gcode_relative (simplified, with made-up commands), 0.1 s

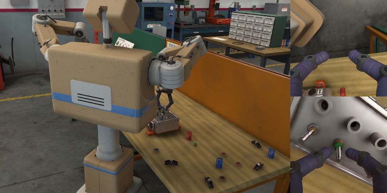R 402 -118 127, 0 0 -100, 17 99 0, 20, tips 0 -19 145, 0 18 146. L 327 377 230, 0 0 -100, 71 70 0, 30, tips 0 23 146, 0 -23 147. Base. Camera -929 -598 750, 85 38 -37, 42 -91 3

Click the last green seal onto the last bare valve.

T1 G91 G1 X-1.9 Y-4.1 Z23.1 A0.0 B0.0 C0.0 S26.3
T2 G91 G1 X0.0 Y0.0 Z0.0 A0.0 B0.0 C0.0 S30.0
